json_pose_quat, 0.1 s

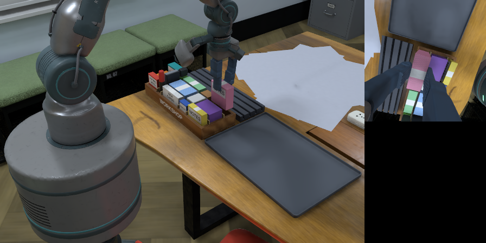R 451 -196 906, 0 0 -100, -93 36 0, 30. Base. Camera -513 -756 1556, 66 48 -58, 57 -82 -3
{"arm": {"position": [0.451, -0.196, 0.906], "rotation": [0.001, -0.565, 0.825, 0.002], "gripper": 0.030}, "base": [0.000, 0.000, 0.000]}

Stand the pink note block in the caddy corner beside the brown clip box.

{"arm": {"position": [0.449, -0.190, 0.901], "rotation": [0.002, -0.565, 0.825, 0.005], "gripper": 0.026}}
